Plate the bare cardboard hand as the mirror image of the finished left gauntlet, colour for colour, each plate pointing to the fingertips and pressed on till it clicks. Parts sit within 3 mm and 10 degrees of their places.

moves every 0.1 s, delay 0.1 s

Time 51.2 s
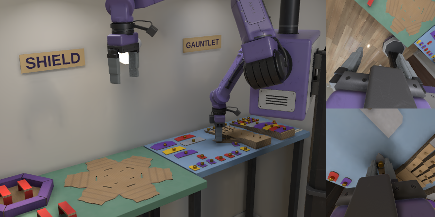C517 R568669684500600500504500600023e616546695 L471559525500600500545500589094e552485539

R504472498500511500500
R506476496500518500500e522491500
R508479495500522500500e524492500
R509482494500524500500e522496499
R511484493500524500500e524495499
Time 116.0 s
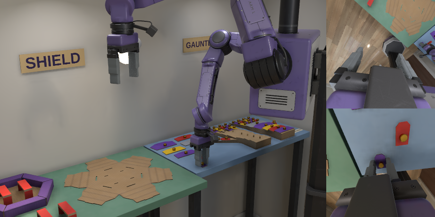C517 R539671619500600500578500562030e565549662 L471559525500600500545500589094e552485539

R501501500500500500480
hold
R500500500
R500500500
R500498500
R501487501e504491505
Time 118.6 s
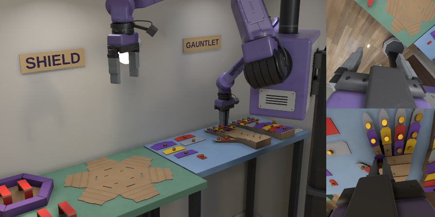C517 R579658707500600499578501562014e633541695 L472558525500600500545500589094e552485539

R506507514501500500500
hold
hold
hold
hold
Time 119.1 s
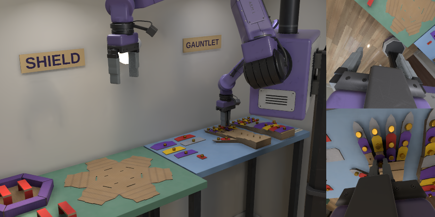C517 R580660711500600500578500562014e633542695 L471559525500600500545500589094e552485539

R499509501
R498517501
R498520500
R498518500
R499514500
R500512500
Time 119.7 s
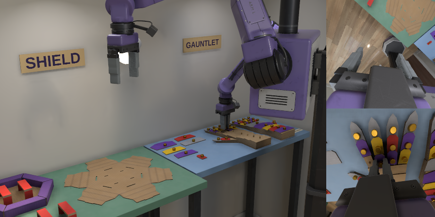C517 R580666711500600500578500562014e627544696 L471559525500600500545500589094e552485539

R500511499
R500510499
R501510499
hold
R501505500
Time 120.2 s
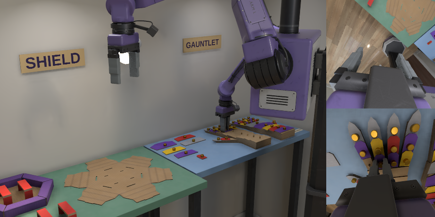C517 R580668711500600501578500562015e625545696 L472559524500600500545500589094e552485539

R501502500e504502500
R501501500e505502500
hold
hold
hold
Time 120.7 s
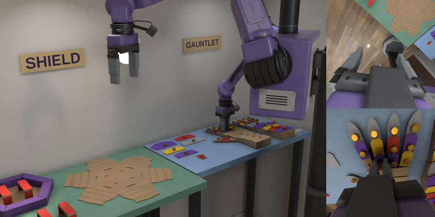C517 R580668711500600500578500562015e627545696 L471559525500600500545500589094e552485539

hold
hold
R500501499500500500510
R500501499500500500509
hold
hold
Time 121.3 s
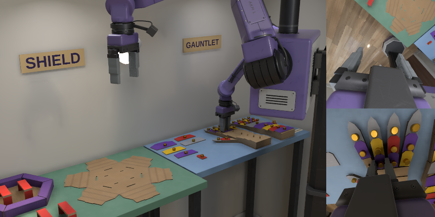C517 R580668711500600500578500562024e627545696 L471559525500600500545500589094e552485539

R500495499
R499483497
R493473488500500500507
R485468472e508481497
R476472456500501500500e493481498
R470481445e477480498
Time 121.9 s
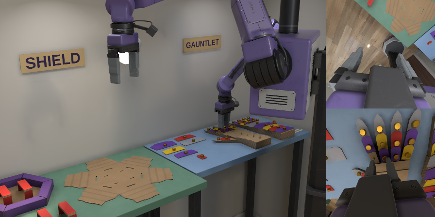C517 R577660706500600500578500562031e630541695 L472558525500600500545500589094e552485539

R466489440e461481497
R466496437e453486496
R465498436499501500500e448489493
R466500436e447492491
R466500436499502500500e444495487
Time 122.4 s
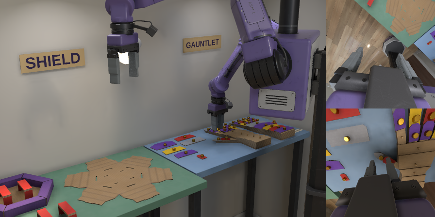C517 R563656681500600500579500561031e612534693 L471559525500600500545500589094e552485539

R466500436e444497484
R465500435e443499480
R465501435500501500500e444501477
R465504436e445505474
R466509437e446510470
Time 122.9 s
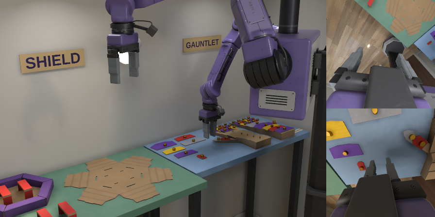C517 R551657656501600501580499560031e590533684 L471559525500600500545500589094e552485539

R470515445499501501500e452516471
R477520457e463520477
R485519472499501501500e475518484
R492514485
hold
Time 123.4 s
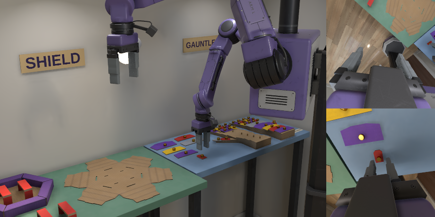C517 R542663639500600500581500559031e576540675 L471559525500600500545500589094e552485539

hold
hold
hold
R500514500
R500526501500501500500
R500527501
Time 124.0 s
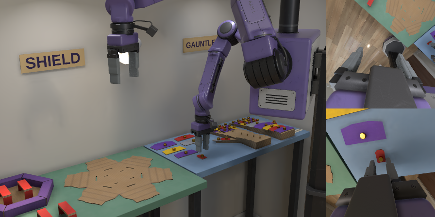C517 R542665639500600500581500558031e574542674 L471559525500600500545500589094e552485539

R499518501
R499508500500500500500
hold
hold
R500500500500500500480
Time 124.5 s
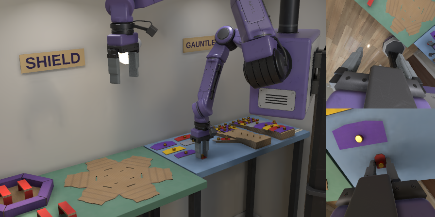C517 R542671639500600500581500558031e573546673 L471559525500600500545500589094e552485539

hold
hold
hold
R501498501
R501487501
R503475505e511482508
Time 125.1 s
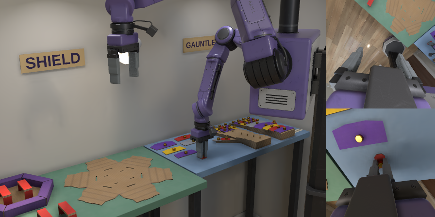C517 R542671639500600500581500558014e573545673 L471559525500600500545500589094e552485539

R509464518500499500500e524473517
R517460533500497500500e538468525
R525466549500496500500e549472530
R531477558500496499500e555480531
R533488564500496499500e558491530
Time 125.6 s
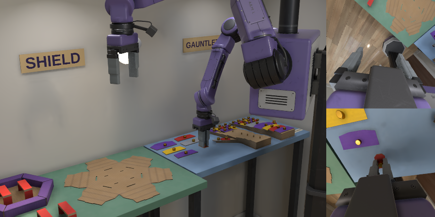C517 R547658649499600500580500560014e587534682 L471559525500600500545500589094e552485539

R534495566500496499500
R534498568500496500500
R535500568501496500500e557502518
R535500568501496500500e558507515
R535501568501496500500e557511512
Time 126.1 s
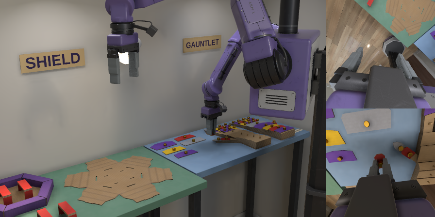C517 R559656676500600500576500564014e609534692 L471559525500600500545500589094e552485539

R535502568500496500500e552512508
R534505566500496500500e544514505
R529509556500495499500e532514503
R522512543501496499500e521514502
R514510527501497499500e511510501
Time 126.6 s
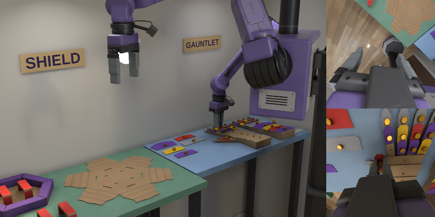C517 R571658701500600499573501569014e626540695 L472558525500600500545500589094e552485539

Re503507501
hold
hold
hold
hold
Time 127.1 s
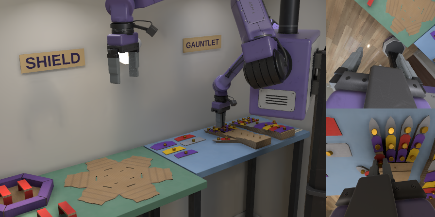C517 R573660706500600500571500570014e627541695 L471559525500600500545500589094e552485539

R499508499
R498516499
R498520499500499500500
R499519500
R500515500
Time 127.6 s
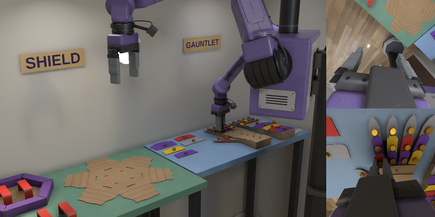C517 R573665706501600500571499570014e622543695 L471559525500600500545500589094e552485539

R500511500500500501500
R500510500
R500510500
R500510499
hold
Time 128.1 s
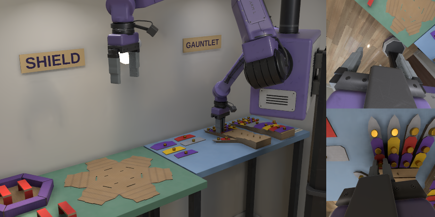C517 R573668706500600501571500570015e620545695 L472558524500600500545500589094e552485539

R500505500
R500502500
R500501500
hold
hold
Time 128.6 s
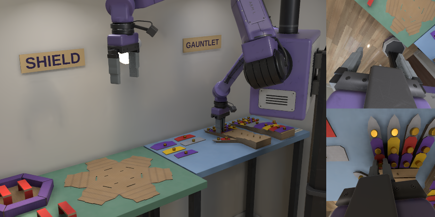C517 R573668706500600500571500570015e621544695 L472559525500600500545500589094e552485539

hold
R500501499500500500510
R500501499500500500509
hold
R500501500
R500499500
R498489499
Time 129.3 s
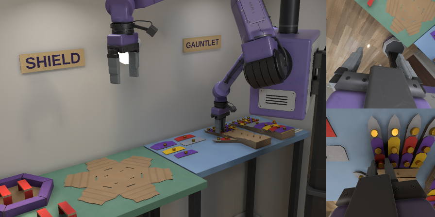C517 R573668706500600500571500570024e621544695 L471559525500600500545500589094e552485539

R494477497500500500506e512490499
R481470490500502500500
R468470483500504500500
R455477476500505500500
R448485472500506500500e456490494
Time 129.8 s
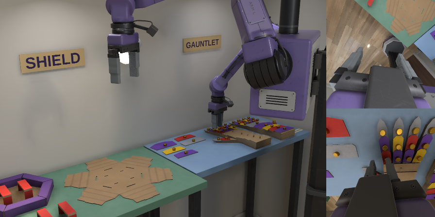C517 R565658702500600500573500568030e619539695 L472558525500600500545500589094e552485539

R444493470500506500500e449494491
R443499470500506500500e447501489
R443506470499506500500e445508486
R446512471499506500500e447513484
R456518476499506500500e456518485
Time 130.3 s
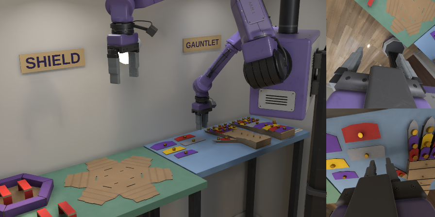C517 R544658690501600500578499562030e598539690 L471559525500600500545500589094e552485539

R469521482500505501500
R483517490500504501500
R492510495
hold
hold
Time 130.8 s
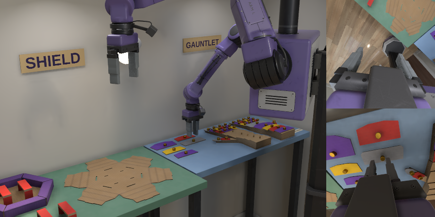C517 R536664685500600500582500558030e590544686 L471559525500600500545500589094e552485539

hold
hold
R503505502
R505510504
R505518504
R503522503
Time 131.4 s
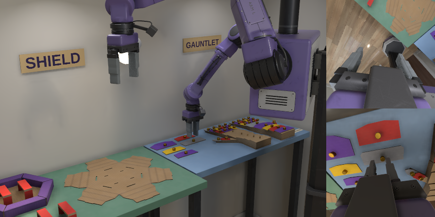C517 R537665686500600500581500558030e590546686 L471559525500600500545500589094e552485539

R501519501
R500513500
hold
hold
hold
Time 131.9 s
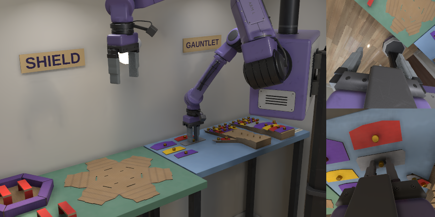C517 R537671686500600500582500558030e588549685 L471559525500600500545500589094e552485539

R501500500500500500480
hold
hold
hold
R500498500
R501487500
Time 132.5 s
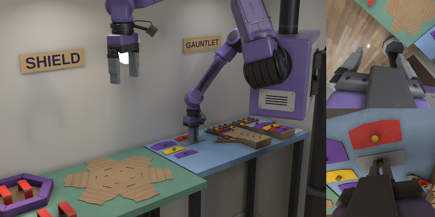C517 R537671686500600500581500558014e588549685 L471559525500600500545500589094e552485539

R504475501500500500506e511481505
R516463506e524471510
R530459511e539467514
R545464515e550470516
R556474518e556477515
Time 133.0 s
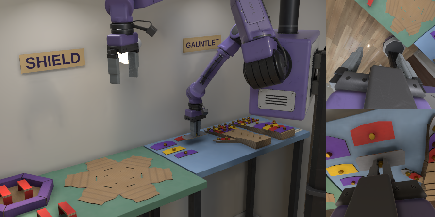C517 R542660688500600500581500558014e598539689 L471559525500600500545500589094e552485539

R562485520e559485513
R565493521500500499500e560492510
R566498521e563498507
R566500521e566504504
R566503522
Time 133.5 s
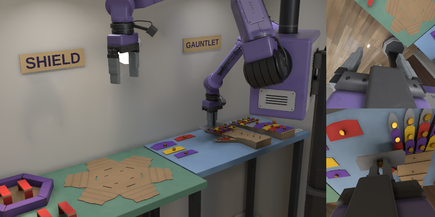C517 R566655697500600500581500558014e622535694 L471559525500600500545500589094e552485539

R564506521
R555511516
R542513512
R526511507
hold
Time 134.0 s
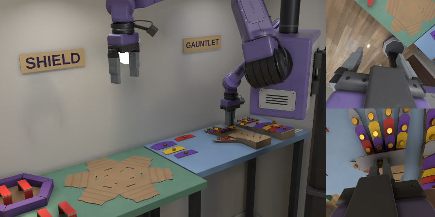C517 R587658705500600500581500558014e640539694 L472558525500600500545500589094e552485539

hold
hold
hold
hold
R499509500e503512501
R498517500e502519502
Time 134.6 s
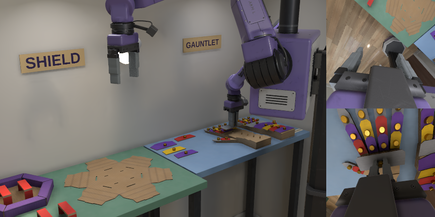C517 R589659705500600500581500558014e641539693 L472559525500600500545500589094e552485539

R499521500
R500518500
R500514500
R499511499
R500511500
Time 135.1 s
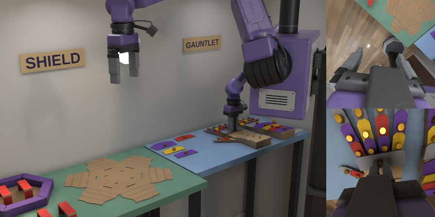C517 R589666705500600500581500558014e639544694 L471559525500600500545500589094e552485539

R500511500
hold
hold
R500505500
R500502500
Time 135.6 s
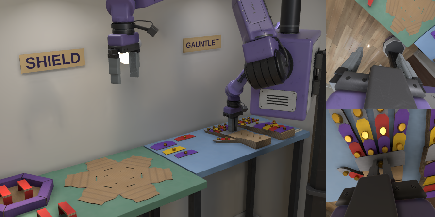C517 R589667705500600501581499558015e637545695 L472559524500600500545500589094e552485539

Re506503499
R500501500
hold
hold
hold
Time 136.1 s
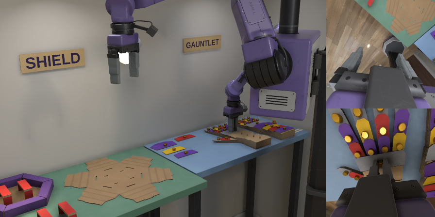C517 R589667705500600500581500558015e639545695 L472558525500600500545500589094e552485539

hold
R500500500
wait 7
R500500500500500500510
R500500500500500500509
hold
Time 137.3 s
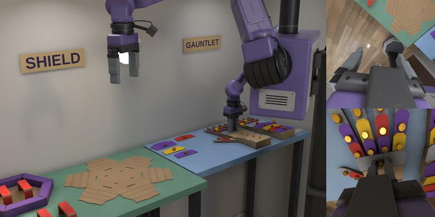C517 R589667705500600500581500558023e639545694 L471559525500600500545500589094e552485539

hold
R499497500
R498488499
R492477497500500500506
R476470492e499488499
R459470487
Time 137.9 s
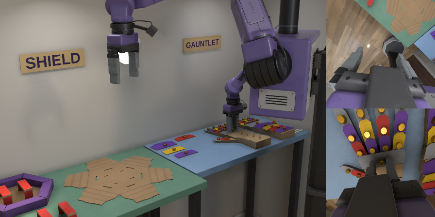C517 R586661705500600500581500558030e641543694 L472559525500600500545500589094e552485539

R445477482
R436486479
R431494476
R430498475e429495497
R430500475e433501493
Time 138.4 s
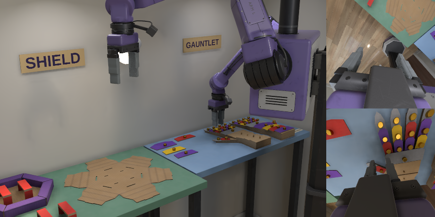C517 R563655697501600500581499558030e618537694 L471559525500600500545500589094e552485539

R430500475e436505489
R430500475e440508486
R430500476e443511483
R430500476e446513480
R430500476e448515477
